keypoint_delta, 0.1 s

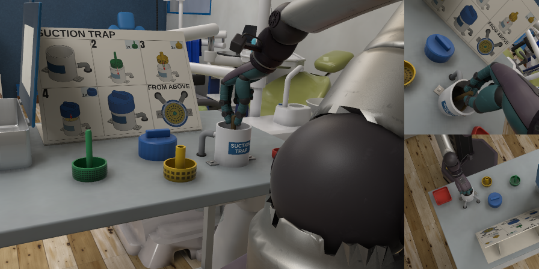R 81 211 833, 0 100 0, -61 0 79, 5, tips 15 36 125, 24 56 125, 7 56 125, -10 40 66, -21 39 59. Camera 312, 1 29 96, 100 -5 0

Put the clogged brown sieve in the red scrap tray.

R501490500496500505502500497t501509497i499497499m500498499r500500497l500500497
